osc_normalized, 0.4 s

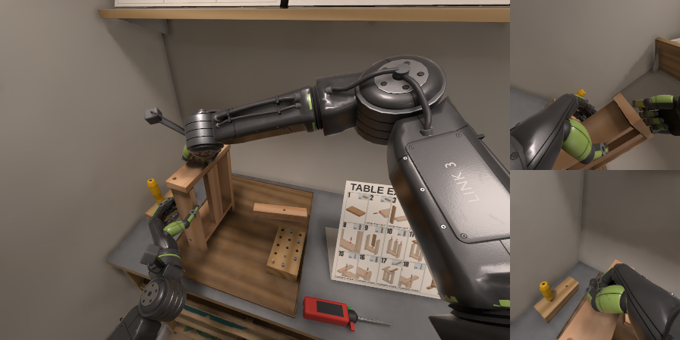R 592 53 297, 19 41 -89, 94 -34 5, 0, tips 35 65 102, 20 42 63, 5 40 64, -10 38 59, -22 37 55. L 514 82 227, 80 -60 1, -60 -80 -2, 53, tips 14 -12 124, 20 -80 125, 4 -81 125, -12 -81 122, -27 -76 109. Base. Head -13 38. Camera 103 -19 637, 77 -17 -61, -22 -98 0

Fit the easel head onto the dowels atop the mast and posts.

[0.049, -0.013, 0.155, -0.061, -0.049, 0.008, 1.00, 0.000, 0.000, 0.000, 0.000, 0.000, 0.000, 0.000, 0.000, 0.000, 0.000, 0.000, 0.006, 0.000, 0.000, 0.000, 0.012, 0.005, -0.007, 0.005, -0.003, 0.003, 0.19, 0.000, 0.000, 0.000, 0.000, 0.000, 0.000, 0.000, 0.000, 0.000, 0.000, 0.000, 0.000, 0.000, 0.000, 0.000, -0.001, -0.002, 0.001, 0.000, 0.000]
